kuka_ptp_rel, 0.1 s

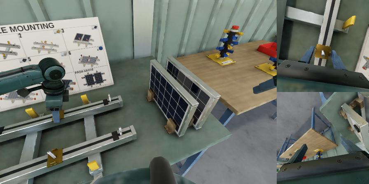R joints 84 82 -65 125 79 -84 41, 437 -352 259, 51 -1 -86, 0 100 -1, 110. L joints 69 69 -78 108 75 -102 -22, 385 393 81, -16 26 -95, 86 50 -1, 56. Torso joints 394. Base. Head 8 43. Camera 111 12 507, 72 11 -68, 15 -99 0

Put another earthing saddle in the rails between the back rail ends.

L: GRIP(61.5)
